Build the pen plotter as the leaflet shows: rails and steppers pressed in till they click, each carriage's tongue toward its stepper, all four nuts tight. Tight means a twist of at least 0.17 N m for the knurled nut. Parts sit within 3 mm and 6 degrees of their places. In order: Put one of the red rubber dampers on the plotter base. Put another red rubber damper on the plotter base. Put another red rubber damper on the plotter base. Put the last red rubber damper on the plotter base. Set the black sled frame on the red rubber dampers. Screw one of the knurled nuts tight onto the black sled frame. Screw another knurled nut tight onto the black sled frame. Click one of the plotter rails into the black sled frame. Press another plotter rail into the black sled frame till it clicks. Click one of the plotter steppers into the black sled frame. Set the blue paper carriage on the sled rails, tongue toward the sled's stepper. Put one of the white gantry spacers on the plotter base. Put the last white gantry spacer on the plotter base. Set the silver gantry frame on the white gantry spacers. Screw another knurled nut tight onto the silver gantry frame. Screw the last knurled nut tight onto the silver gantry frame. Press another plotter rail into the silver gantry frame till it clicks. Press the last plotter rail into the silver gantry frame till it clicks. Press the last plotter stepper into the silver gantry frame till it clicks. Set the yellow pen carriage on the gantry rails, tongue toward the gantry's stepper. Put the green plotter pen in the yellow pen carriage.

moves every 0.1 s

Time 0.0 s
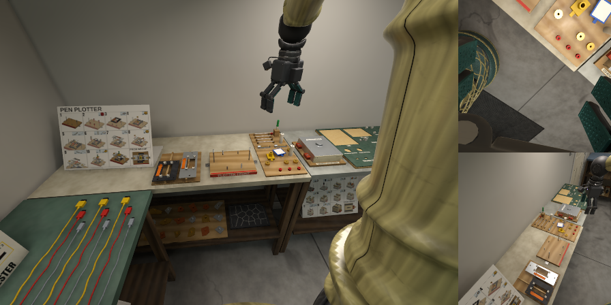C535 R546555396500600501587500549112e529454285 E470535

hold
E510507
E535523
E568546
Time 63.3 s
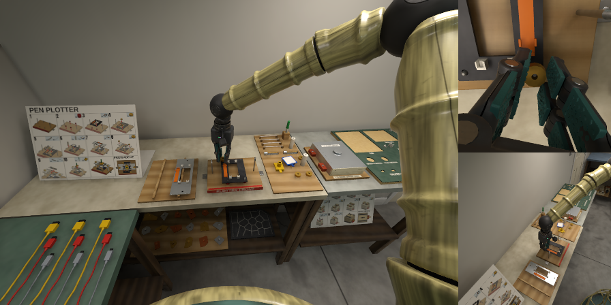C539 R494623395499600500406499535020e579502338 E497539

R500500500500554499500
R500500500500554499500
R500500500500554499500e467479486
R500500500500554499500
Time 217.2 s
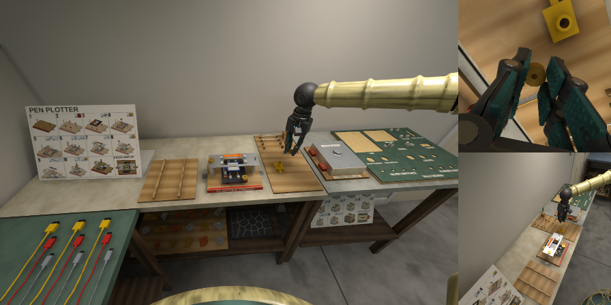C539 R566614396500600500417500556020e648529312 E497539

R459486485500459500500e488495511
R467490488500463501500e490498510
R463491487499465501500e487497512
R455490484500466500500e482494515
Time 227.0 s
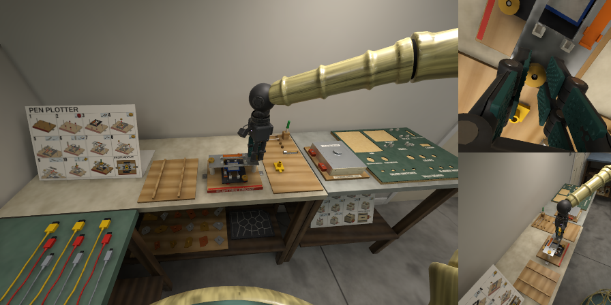C539 R527611383500600500483500599020e621507322 E497539

R499500500500554499500e483477493
R499500500500555499500
R500500500500555499500e479475492
R500500500500554499500
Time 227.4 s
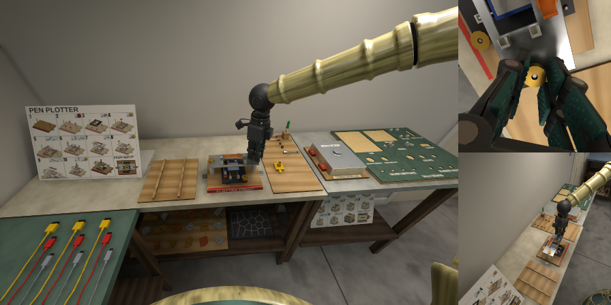C539 R527611383500600500561500579020e613497319 E497539

R500500500500554500500
R499500500500554499500e471474489
R499500499500554499500
R499499499500554499500e465474489
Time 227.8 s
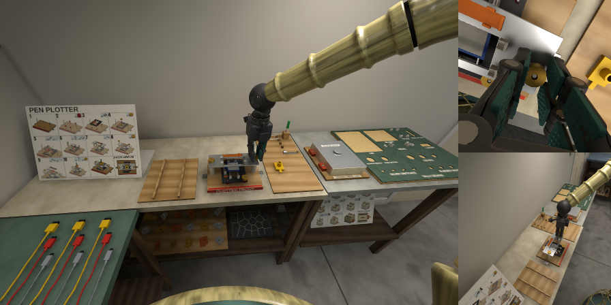C539 R527611383500600500598500520020e600486315 E497539

R499499499500554499500
R499499499500553499500
R499500499500554499500e457478488
R499500499500554499500
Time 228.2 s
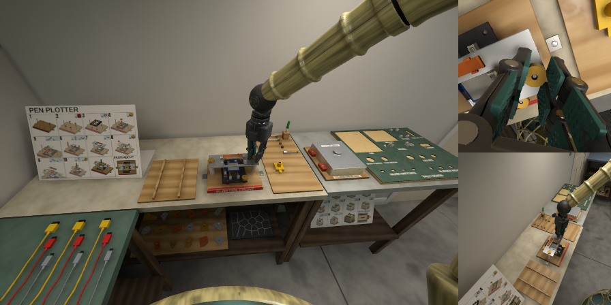C539 R528611383499600500575501434020e584476310 E497539

R499500499500554499500
R499500499499554499500e452485488
R499500500499554499500
R499500500500554499500e452490489
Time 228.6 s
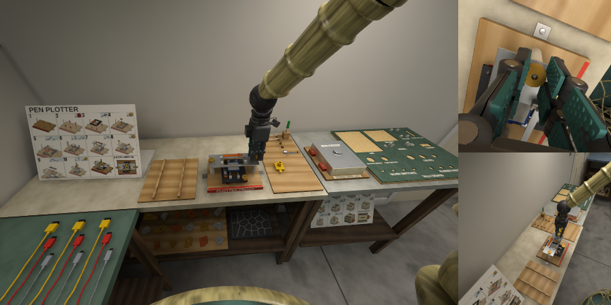C539 R528611383499600500504500400020e563469305 E497539

R499500499500555499500
R499500499500554499500
R499500499500553499500e449498490
R499500500500549499500
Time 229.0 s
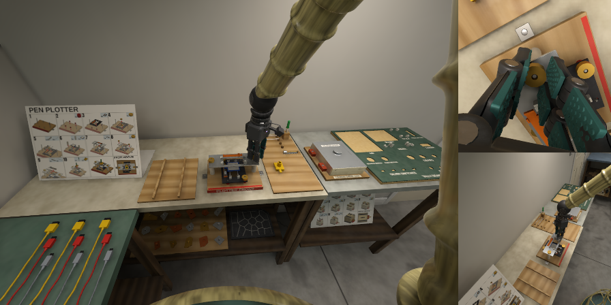C539 R528611383499600501429500429020e543467300 E497539

R499499500500538499500
R499499500500525499500e476502496
R500499500500511499500
hold
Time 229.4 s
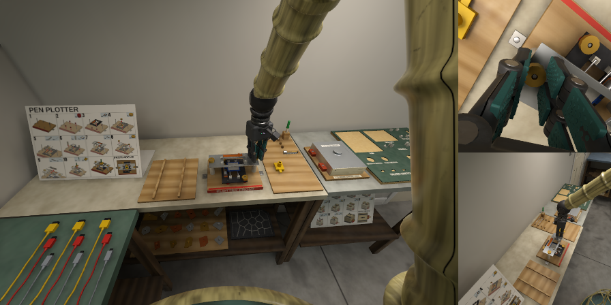C539 R528611383500600501407500462020e533468299 E497539

hold
R499499500500499500514
R499499500500499500510
hold
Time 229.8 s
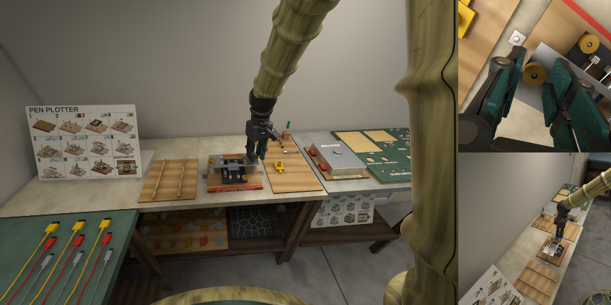C539 R528611383500600501407500462030e533468299 E497539

R500500499
R500501499500490500500
R500500500500469500500
R500500500500452500500e541499508
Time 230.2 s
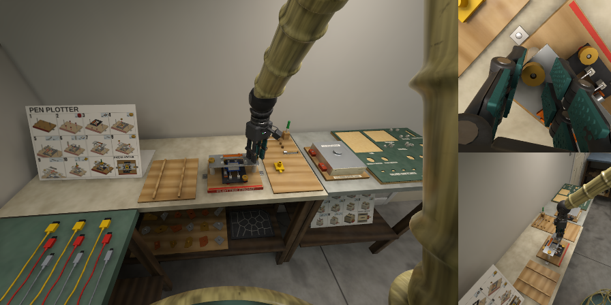C539 R528611383500600501418500443030e538467300 E497539

R501500500500447500500
R501500500500446500500e549503511
R500500500500446500500
R500500500500445500500e550509512
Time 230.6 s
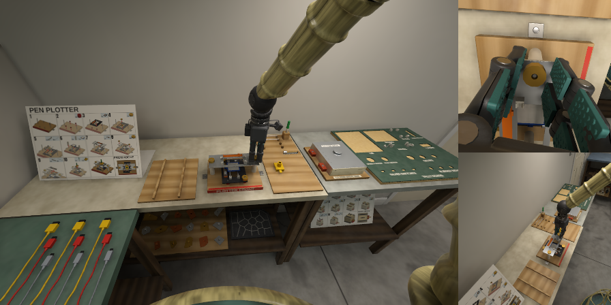C539 R528611383500600501495501400030e558468304 E497539

R500500500500446500500
R500500500500446500500e549514512
R499500499499446500500
R500500500499446500500
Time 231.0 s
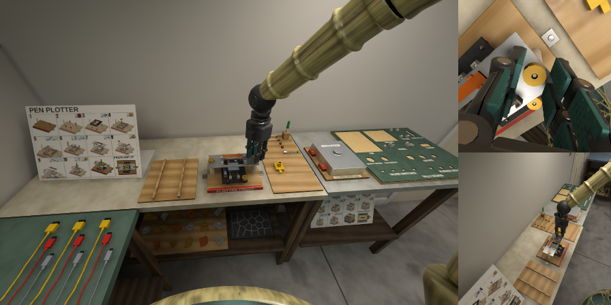C539 R527611383500600500570500428030e578474308 E497539

R500500500500446500500e545522513
R499500500500446501500
R500500500500446501500
R500500500500446500500e536526512
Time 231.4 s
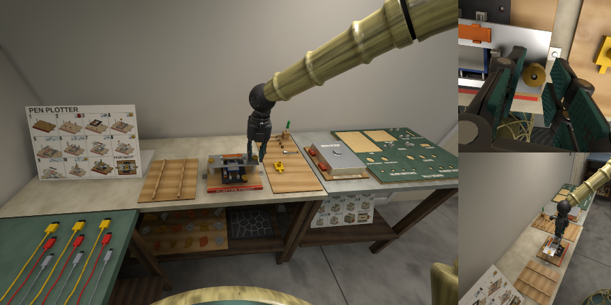C539 R527611383500600500600500502030e597484313 E497539

R499500499500446500500
R499501500500446500500e531528511
R500500500500446500500
R499500500500446500500e526527510
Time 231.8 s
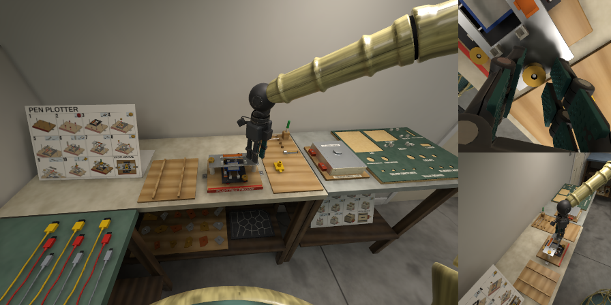C539 R527611383500600500567500575030e610495318 E497539

R499500499500446500500
R500501499500446500500e520525509
R499500500500446500500
R499500500499451500500e515522508
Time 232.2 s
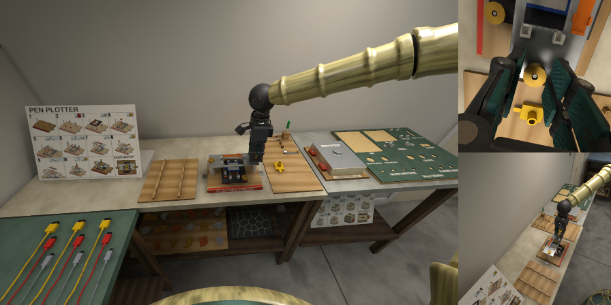C539 R527611383500600500492500600030e619506322 E497539

R500500500499462500500
R500500500500475500500
hold
R499500499500497500500
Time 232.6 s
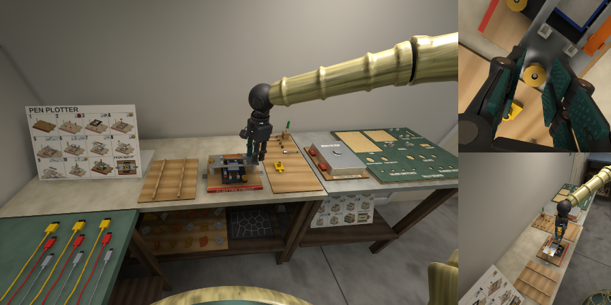C539 R527611383500600500462500593030e622510323 E497539

hold
hold
R500500500500501500470
hold
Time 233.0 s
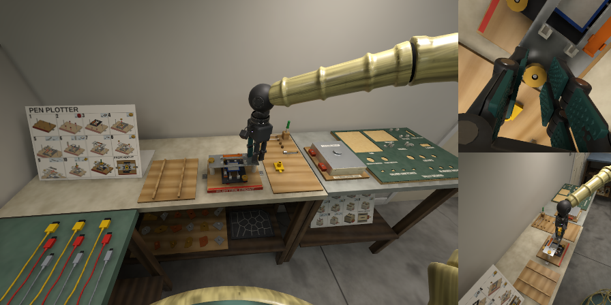C539 R527611383500600500462500593021e623510323 E497539

hold
hold
R499499500500510500500
R499499500500531500500e494489496
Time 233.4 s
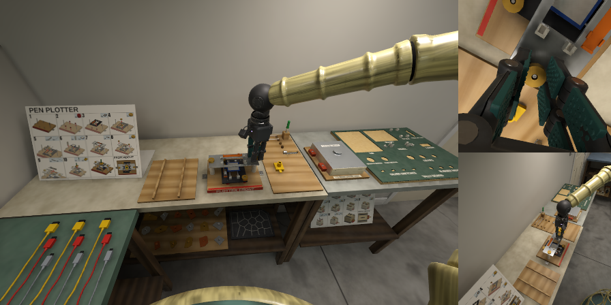C539 R527611383500600500474500597020e622510323 E497539

R499499500500548500500
R499500500500554500500e485478492
R499499500500554500500
R499499500500554499500e480476492
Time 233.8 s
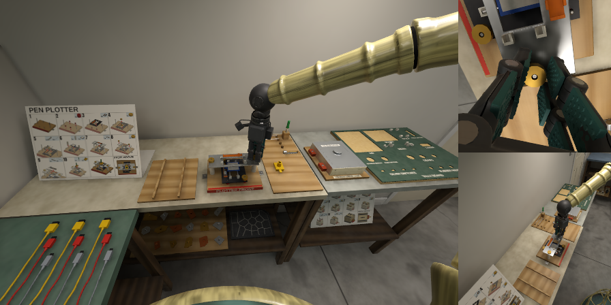C539 R527611383499600500551500586020e615501320 E497539

R499499500500554499500
R499499500500554499500e475474491
R499499500500554499500
R499499500500554499500e469473489
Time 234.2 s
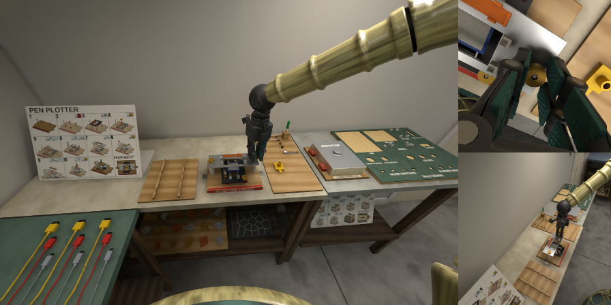C539 R527611383499600500598501521020e605490317 E497539

R499499500500554499500
R499499500500554499500e462474488
R499499499500555499500
R499500499500554499500e457476487
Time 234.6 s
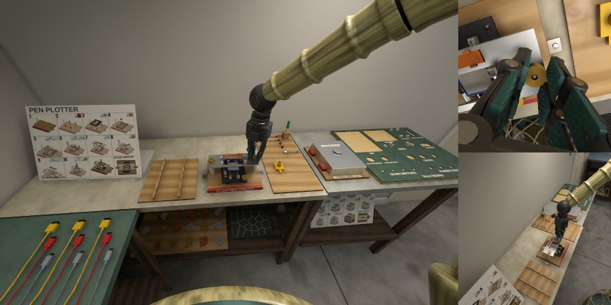C539 R527611383499600500582501443020e590479312 E497539

R499500499500554499500
R499500500500554499500e454481488
R499500500500554499500
R499500500499554499500e451486489
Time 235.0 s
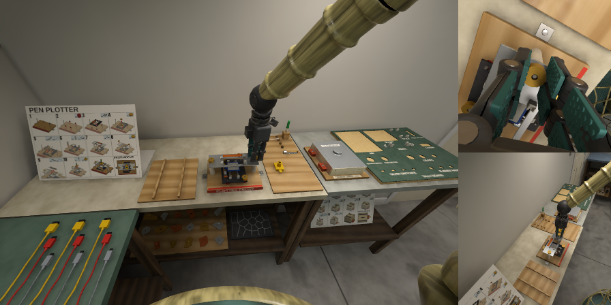C539 R527611383499600501514501401020e570471307 E497539

R499500500499554499500
R499500500500553499500e451491489
R499500499500554499500
R499500499500554499500e450497489
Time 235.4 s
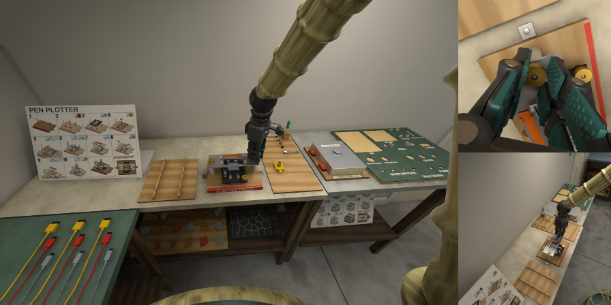C539 R528611383499600500446500416020e550467302 E497539

R499499500500549499500
R499499500500538499500
R499499500500525499500
R500499500500511499500
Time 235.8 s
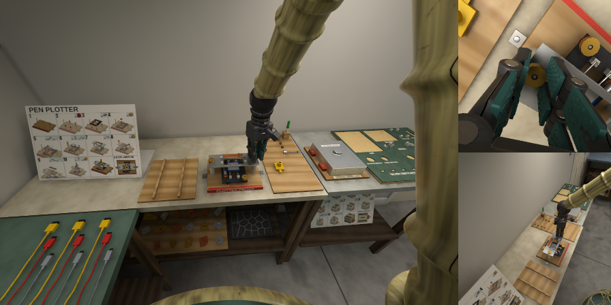C539 R528611383500600501408500461020e535467299 E497539

hold
hold
R499499500500500500514
R499499500500500500510
